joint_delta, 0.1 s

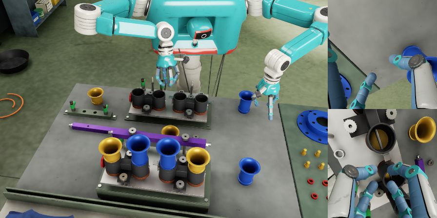R joints 91 56 -82 135 -105 77 -7, 368 -142 164, 29 7 -95, 29 -96 2, 26, tips 0 -20 123, 20 0 122, 0 20 123, -20 0 123. L joints 82 62 -84 106 -87 77 -30, 450 251 111, -1 0 -100, 0 -100 0, 34, tips 0 24 123, 96 0 109, 0 -23 123, -96 0 109. Torso joints 434. Base. Camera 1316 -193 916, -72 3 -69, 3 100 0

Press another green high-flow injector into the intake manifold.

R490612488521536466386501t500499499i501500500m500501500r500500500 L501500500501500501500501t500500500i500500500m500500500r501500501 B500500500
